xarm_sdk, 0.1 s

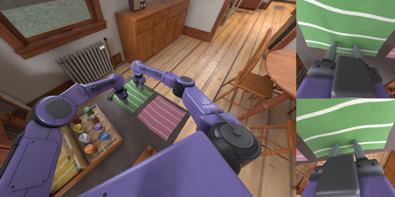R 646 -202 13, 0 0 -100, 91 41 0, 47. L 571 -36 19, 0 1 -100, -91 -41 0, 52. Base. Head -25 55. Camera 115 -31 639, 52 -24 -82, -42 -91 0
right.set_servo_cartesian([646.1, -202.0, 13.2, 180.0, 0.3, 114.4])
right.set_gripper_position(427)
left.set_servo_cartesian([570.6, -36.1, 19.3, -179.7, 0.3, -65.6])
left.set_gripper_position(471)
base.move(0.0, 0.0, 0.0)
head.move(-25.1, 55.0)

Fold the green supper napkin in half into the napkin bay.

right.set_servo_cartesian([646.9, -201.2, 12.0, 179.9, 0.2, 114.4])
right.set_gripper_position(400)
left.set_servo_cartesian([571.2, -36.1, 19.0, -179.8, 0.3, -65.6])
head.move(-25.0, 54.9)
